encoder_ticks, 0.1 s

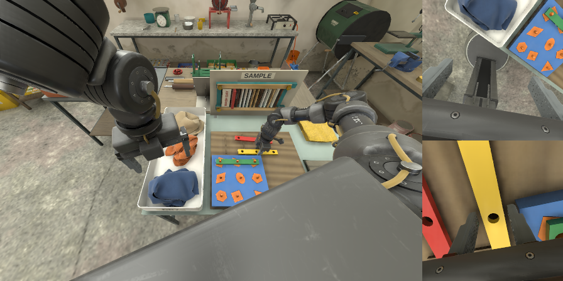R joints 64 57 -108 81 -47 -7 46, 438 -477 36, 1 4 -100, -93 38 1, 43. L joints 125 4 -87 128 -70 30 -139, 317 19 480, 0 0 -100, 0 -100 0, 110. Torso joints 903. Camera 119 -28 789, 54 -22 -81, -38 -93 0
2777,2691,818,2975,1513,1973,2574,43,3473,2090,1056,3506,1251,2389,465,110,903

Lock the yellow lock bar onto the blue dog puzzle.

2765,2684,819,2960,1523,1975,2573,25,3473,2089,1056,3507,1251,2389,465,110,903
